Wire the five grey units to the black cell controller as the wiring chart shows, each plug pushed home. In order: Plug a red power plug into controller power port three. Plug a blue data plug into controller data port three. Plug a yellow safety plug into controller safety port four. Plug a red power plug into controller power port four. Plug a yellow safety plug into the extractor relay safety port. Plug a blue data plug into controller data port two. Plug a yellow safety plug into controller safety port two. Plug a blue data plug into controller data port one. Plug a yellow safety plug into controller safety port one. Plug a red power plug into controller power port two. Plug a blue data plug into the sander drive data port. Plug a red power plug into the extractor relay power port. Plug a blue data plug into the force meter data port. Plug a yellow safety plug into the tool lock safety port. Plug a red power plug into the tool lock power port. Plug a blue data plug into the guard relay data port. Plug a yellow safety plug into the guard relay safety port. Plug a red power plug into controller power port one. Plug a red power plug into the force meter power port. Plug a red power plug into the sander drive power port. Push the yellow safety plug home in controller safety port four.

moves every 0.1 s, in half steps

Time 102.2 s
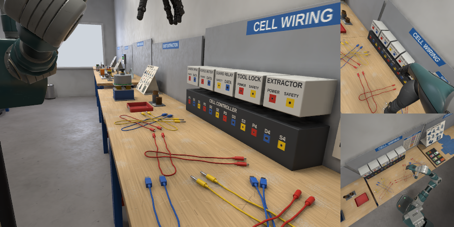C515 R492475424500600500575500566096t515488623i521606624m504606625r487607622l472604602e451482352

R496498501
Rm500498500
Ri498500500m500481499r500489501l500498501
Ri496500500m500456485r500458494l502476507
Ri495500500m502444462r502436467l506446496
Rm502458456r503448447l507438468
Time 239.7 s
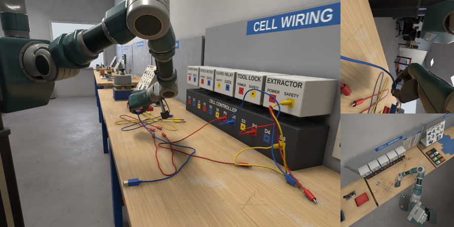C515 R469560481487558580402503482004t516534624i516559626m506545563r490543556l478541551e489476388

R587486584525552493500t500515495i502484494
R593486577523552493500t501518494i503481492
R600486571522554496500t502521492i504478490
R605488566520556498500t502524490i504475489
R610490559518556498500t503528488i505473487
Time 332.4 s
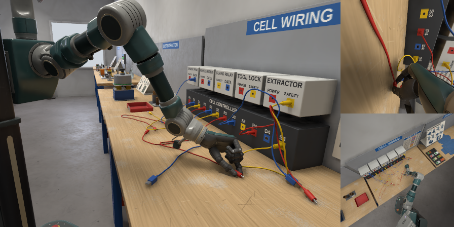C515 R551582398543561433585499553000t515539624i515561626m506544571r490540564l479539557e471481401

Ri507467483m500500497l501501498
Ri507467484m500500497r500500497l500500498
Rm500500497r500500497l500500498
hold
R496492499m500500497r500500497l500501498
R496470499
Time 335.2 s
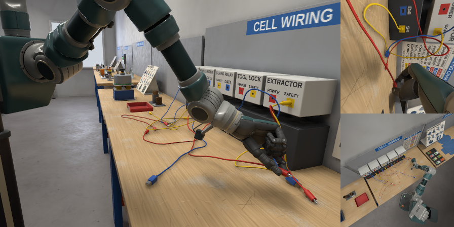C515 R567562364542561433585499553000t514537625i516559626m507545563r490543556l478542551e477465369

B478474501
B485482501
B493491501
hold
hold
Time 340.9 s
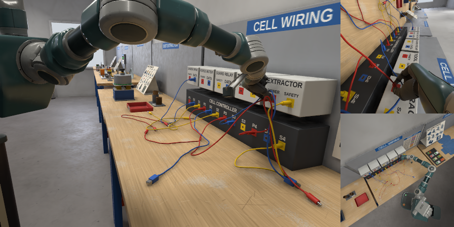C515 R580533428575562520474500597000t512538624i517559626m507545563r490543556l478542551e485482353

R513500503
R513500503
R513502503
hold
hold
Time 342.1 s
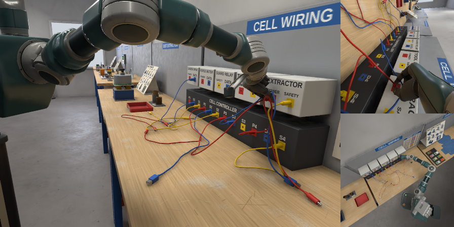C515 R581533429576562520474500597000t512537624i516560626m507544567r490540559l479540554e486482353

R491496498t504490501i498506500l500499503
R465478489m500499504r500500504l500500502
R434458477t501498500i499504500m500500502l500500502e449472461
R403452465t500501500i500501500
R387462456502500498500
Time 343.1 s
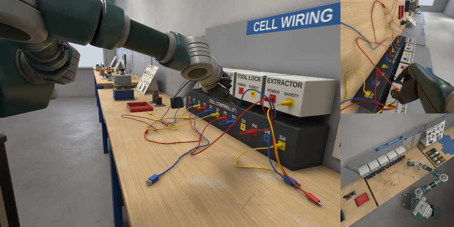C515 R546534405582553522474500597010t515529625i515565625m506543574r490540566l479539559e449486328

R508608429503498487500
R521612441502500487500
R532610455502500487500e505624503
R546590485500500492500e530600516
R551564508
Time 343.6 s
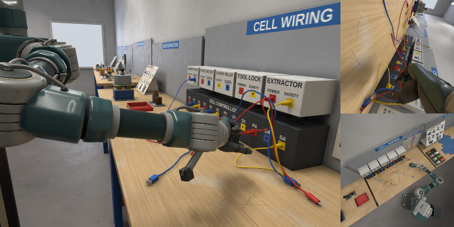C515 R554563390587542525473499596010t515529625i515565625m506543574r490540566l479539559e448519326

R533532512
R509508504
hold
R498498500
R503502504
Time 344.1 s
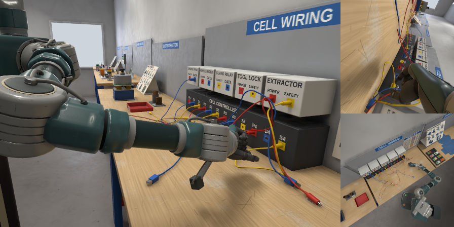C515 R558567391587543524473500596010t515529625i515565625m506543574r490540566l479539559e452522327

R518512511499500504500
R536520517498500509500
R552524524496500511500
R559520527496500511500
R550512523
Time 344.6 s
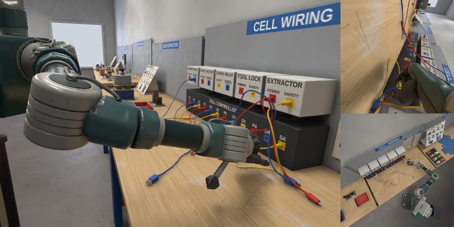C515 R569573396584550524473500596010t515529625i515565625m506543574r490540566l479539559e465521333

R534502516
R516498509
hold
hold
hold
Rt499505500i500496500
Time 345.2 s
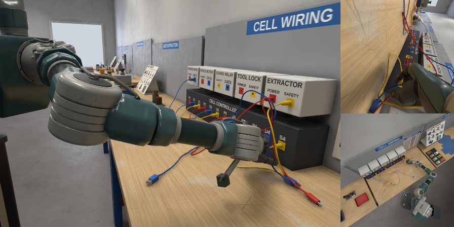C515 R574573398583550523473500596010t515529625i515565625m506543574r490540566l479539559e470521336

hold
Rt500505500i501496500
Rt500505500i500495500
Rt500505500i500496500
Rt500505500i500495500
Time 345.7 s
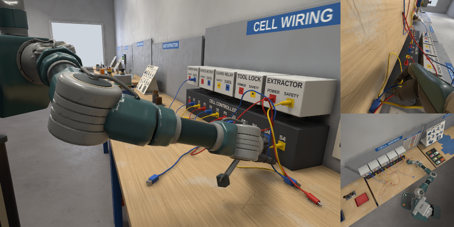C515 R574573398583550523473500596000t515537625i516558625m506543574r490540566l479539559e470521336

Rt500505500i501495500
Rt500506500i501495500
Rt500507499i501494499
Rt500507499i501493499
Rt500507499
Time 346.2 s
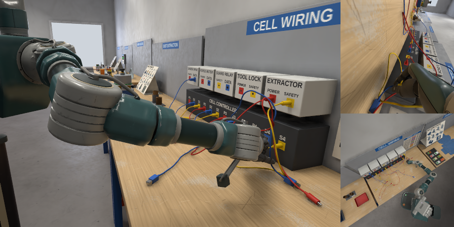C515 R574573398583550523473500596000t515540626i516555626m506543574r490540566l479539559e470521336

Rt500508498i501493498
Rt501516495i502486495m500500497r500501498l500500498
Rt502524491i504478491r500500497
Rt502524491i504477491m500500497l501500497
Rm500500497r500500497
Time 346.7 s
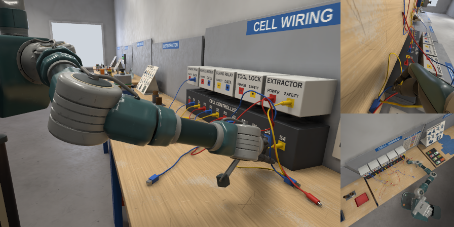C515 R574573398583550523473500596000t515541626i516555626m506544571r490540563l479539557e470521336

Rm500500497r500500497l501501497
Rm500500497
Rm500500497r500500497l500500498
Rt501522492i503480492r500500499
Rt501509496i502491496m500500502r500500502l501500502
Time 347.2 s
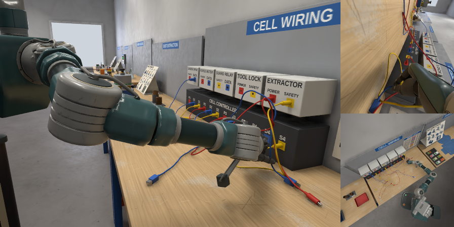C515 R574573398583550523473500596000t516540626i517554626m506544567r490540560l479540554e470521336

Rt499496498i498504499m500500506r500500504l500500503
Rt498491499i496508499m500500506r500499504
Rt499489499i497509499m500500505r500500502l500500502
Ri498508499r500500502l500500502
Rt500497500i500503500
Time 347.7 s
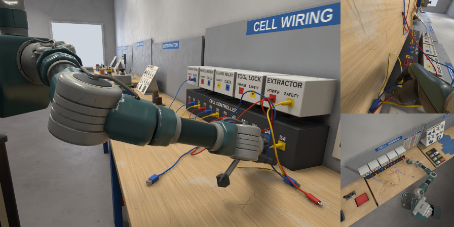C515 R574573398583550523473500596008t515530624i515563625m506544574r491540564l479539558e470521336

Rr500500502l500500502
Rt500501500i500499501
R500500502
R502502502
R505502503
R505502503
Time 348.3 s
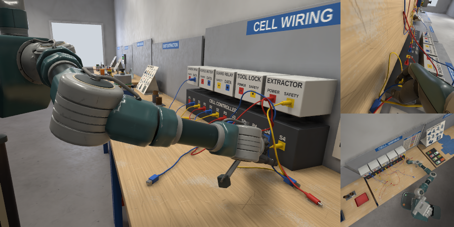C515 R574574398583550523473500596008t515530624i515563626m506543574r491540566l479539559e470522337

hold
hold
hold
hold
Rt500503500i501496500
Rt500505500i501494500
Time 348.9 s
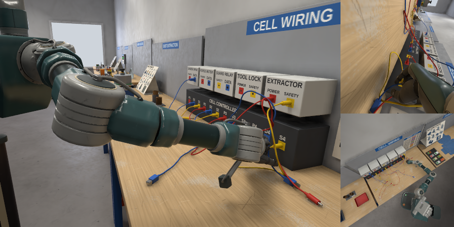C515 R575574398583550523473500596006t515532624i516561626m506543574r491540566l479539559e471522337

Rt500505500i501493500
Rt500505500i500493500
Rt500505500i501493500
Rt500505500i501493499
Rt500505500i501492498
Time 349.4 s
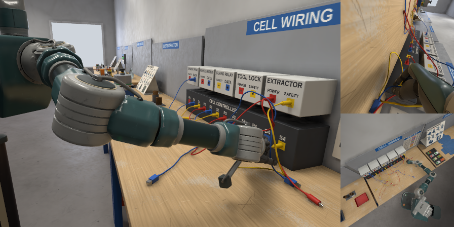C515 R575574398583550523473500596000t515537625i517553626m506543574r491540566l479539559e471522337

Rt500506499
Rt500508499
Rt500507498
Rt501513496i502488496m500500497r499501498l500500498
Rt501519492i503482492r500500497
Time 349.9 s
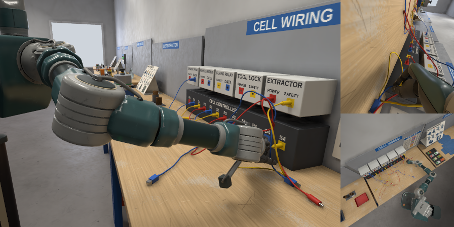C515 R575574398583550523473500596000t516540625i517550625m506543573r490540565l479539558e471522337

R494498499t502520492i504481492m500500497l501500497
R474496485m500500497r500500497
R450496467t501520492m500500497r500500497l501501498
R437500454500504502500m500500497r500500497l500500498
R436504448500510502500m500500497r500500497l500500498
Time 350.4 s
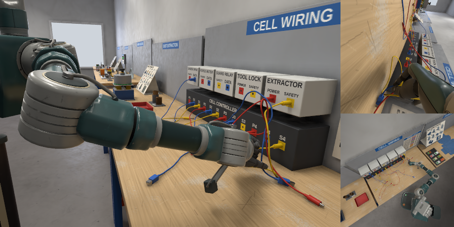C515 R564574390584551521476499597000t515539625i517550625m506544568r491540561l479540555e462520331

R441504443499514504500m500500497r500500497l500500498e435494470
R448504445499516504500m500500497l500501498e438496476
R469504468498512502500m500500497r500501498l500501498
R490502490l500501498
Rm500501498
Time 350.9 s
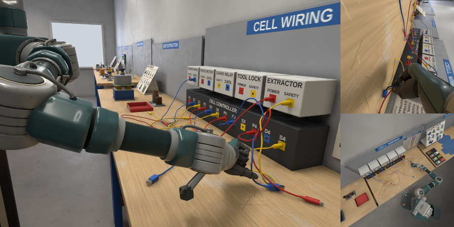C515 R556575380584552513485500599000t515539625i517550625m506544564r491541558l479541552e449519326

Rr499501499l500501499
Rm500501499
Rr499501499
Rr500501499
R499500504r500502499
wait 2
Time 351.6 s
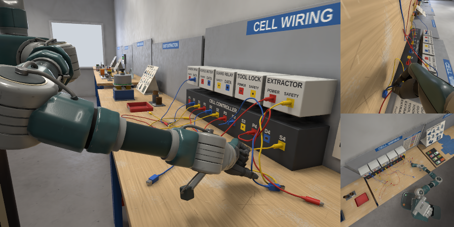C515 R556575380584553513485500599000t515539625i517550625m506545563r490543556l478542551e449518326

hold
R482502471501510504500
R466506444499520506500
R461506437499522506500e465458487
R466506446501520506500e486436493
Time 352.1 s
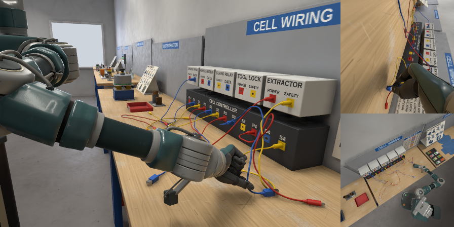C515 R549576369583556502498499600000t515539625i517550625m506545563r490543556l478542551e442513324

R468508453499518506500
R465510466499516504500
R460510475501516504500e498442502
R459510480499516504500e528410515
R453512491499514504500e530416518
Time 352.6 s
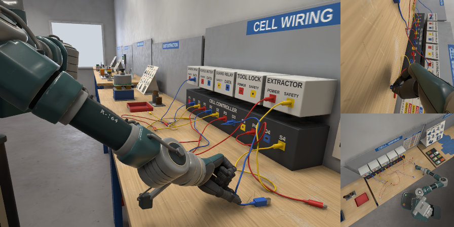C515 R540578361580559491512499599000t515539625i517551625m506545563r490543556l478542551e440497324

R443514499499516504500e522428518
R437514503501516504500e511448514
R442512508500514502500e508464511
R453510510500512502500e508474509
R473506508e509486506
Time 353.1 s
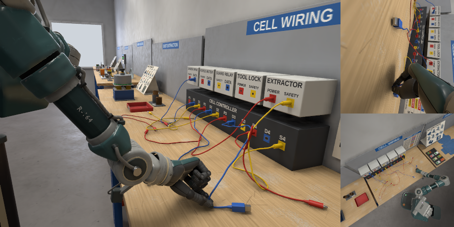C515 R526581362577561481525499597000t515540625i517551625m506545563r490543556l478542551e443483327

R491502504498502502500
hold
R499500504500500500500
hold
R498500502
hold
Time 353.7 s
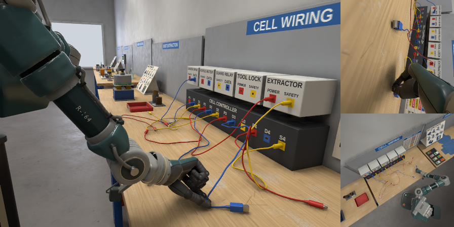C515 R525581362577561481525500597000t515540625i517551625m506545563r490543556l478542551e443482327

R500502502t501511496i502491496m500499503r500499502l500500501e513498503
Rt500497499i499505500m500498507r500498506l501499503e518494507
R500502502t500488499i498515500m500500508r500497507l501498505
R499500504t500486500i498516500m500501507r500498507l501498507
R493494506t501487500i499516499m500500502e509490506
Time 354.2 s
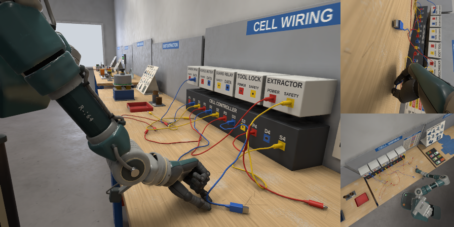C515 R525582362576562480525500597007t515531624i515562625m506544571r490540563l479540556e445481328

R487488507t500495500i499508499m500500502l500499503e512478510
R481480508t500499500i500501500m500500502r500500502e513466516
R477472507t500501500i500498501m500500502e513456522
R479464506i500497501e514450528
R483464506m500500501e512452528
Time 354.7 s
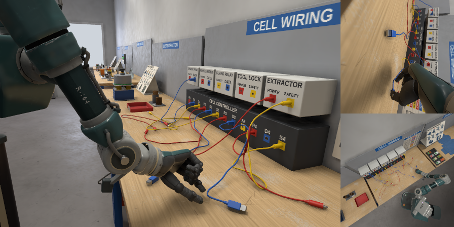C515 R521576363576561481525500597014t515527624i515568625m506544574r490540566l479539559e447471333

R489478506e509472516
hold
hold
R500500502
hold
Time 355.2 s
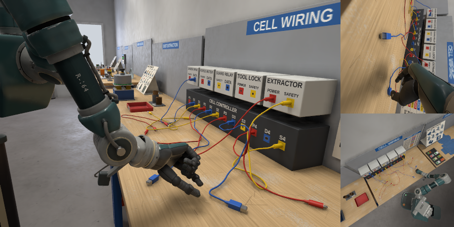C515 R519573363577561481525500597014t515527624i515567626m506544574r490540566l479539559e448467335

hold
R502460502500508500500e510458531
R510424500500516500500e529410574
R521418504498520500500e546404597
R531428504500522500500e554420605
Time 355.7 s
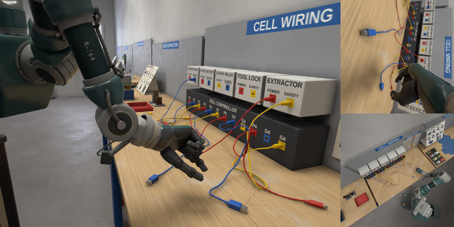C515 R522561363574562473534500594014t515527624i515567626m506544574r490540566l479539559e453452348

R537436501500522498500e566434621
R549486500500524498500e591482596
R563548499500528498500e602542540
R558582492500522500500
R535584491500512500500
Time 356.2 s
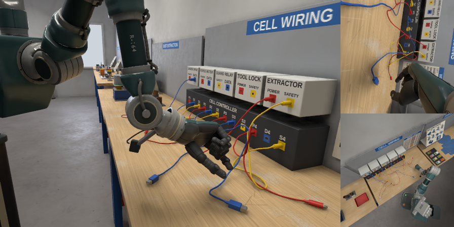C515 R536563362566562458553500585014t515527624i515567626m506544574r490540566l479539559e474452366

R513554495
R500520500
R496502501
hold
hold
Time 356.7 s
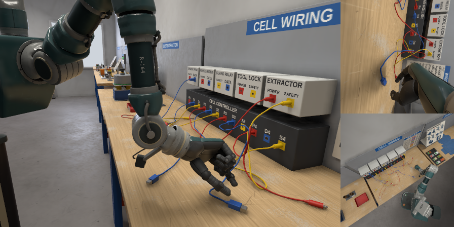C515 R537570361566562457555500583014t515527624i515567626m506544574r490540566l479539559e480458365

hold
hold
R500500500
hold
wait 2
R505518505
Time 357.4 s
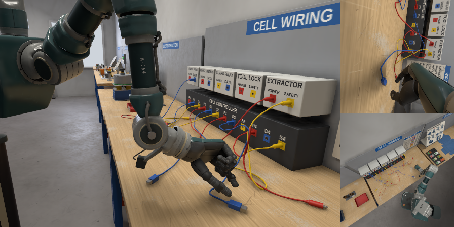C515 R538570361566562457555500584014t515527624i515567626m506544574r490540566l479539559e480458365

R512538508500498500500
R512548508
R505544505500498498500
R500532502
R498522500
